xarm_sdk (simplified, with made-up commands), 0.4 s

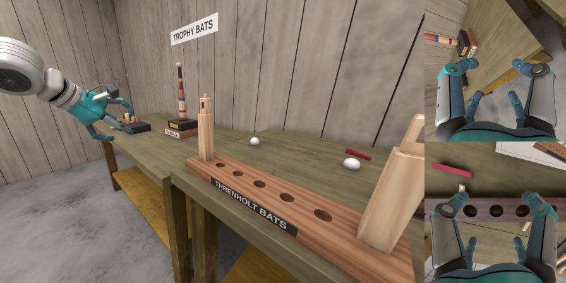R 447 -469 75, 1 1 -100, -86 -51 -1, 112, tips 0 -63 123, 63 0 123, 0 62 123, -63 0 123. L 525 382 126, 77 -10 -63, -35 -89 -29, 77, tips 0 45 123, 45 0 123, 0 -45 123, -45 0 123. Base. Head 13 20. Camera 168 21 231, 91 22 -34, 23 -97 0
right.set_servo_cartesian([446.6, -469.2, 75.0, -179.3, 0.1, -59.5])
right.set_gripper_position(755)
right.move_thumb(0.0, -63.0, 122.8)
right.move_index(62.7, 0.0, 123.2)
right.move_middle(0.0, 62.5, 123.2)
right.move_ring(-62.9, 0.0, 123.2)
left.set_servo_cartesian([525.2, 381.8, 126.2, -155.6, -46.4, -39.7])
left.set_gripper_position(516)
left.move_thumb(0.0, 45.0, 122.8)
left.move_index(44.9, 0.0, 122.8)
left.move_middle(0.0, -45.0, 123.0)
left.move_ring(-45.3, 0.0, 122.9)
base.move(0.0, 0.0, 0.0)
head.move(13.4, 20.1)

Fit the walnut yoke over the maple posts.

right.set_servo_cartesian([446.3, -469.5, 64.6, -179.3, 0.1, -59.5])
right.set_gripper_position(756)
right.move_thumb(0.0, -62.4, 122.6)
right.move_index(63.1, 0.0, 123.1)
right.move_middle(0.0, 62.8, 123.1)
right.move_ring(-63.0, 0.0, 122.8)
left.set_servo_cartesian([525.4, 382.2, 126.1, -155.5, -46.4, -39.7])
left.set_gripper_position(518)
left.move_thumb(0.0, 45.3, 122.6)
left.move_index(44.8, 0.0, 122.9)
left.move_middle(0.0, -45.0, 123.1)
left.move_ring(-45.2, 0.0, 122.9)
base.move(0.1, 0.0, 0.0)
